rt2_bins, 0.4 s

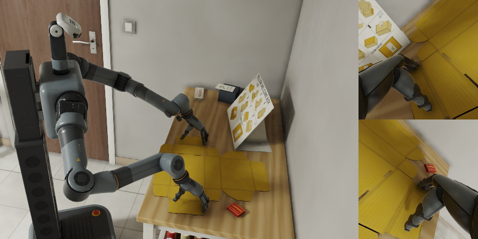R 485 -453 805, -12 5 -99, 92 -38 -13, 96, tips 17 -13 122, 29 106 123, 6 108 124, -18 107 121. L 655 -37 803, -12 5 -99, -92 37 13, 96, tips 17 13 122, 29 -106 123, 6 -108 124, -18 -107 121. Base. Camera 44 -1441 1870, 30 80 -53, 95 -32 6

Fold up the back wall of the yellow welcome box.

0 97 138 129 129 128 119 0 128 128 128 128 128 128 128 128 128 128 128 128 109 134 128 130 128 119 0 128 128 128 128 128 128 128 128 129 128 128 128 128 128 128
